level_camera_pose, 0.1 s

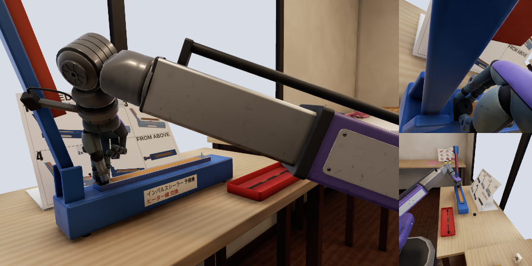R -200 142 485, -1 100 0, -24 0 97, 15, tips 5 32 120, 25 60 122, 6 65 123, -8 29 69, -16 30 60. Base. Camera 236, 0 13 99, 100 4 0
R450536371499600500476500597015t500500500i500500500m500500500r500500500l500500500 B500500500

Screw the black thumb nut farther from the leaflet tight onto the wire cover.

R451535372501600500481500598001t519529487i496487496m499481491r500500496l500501498
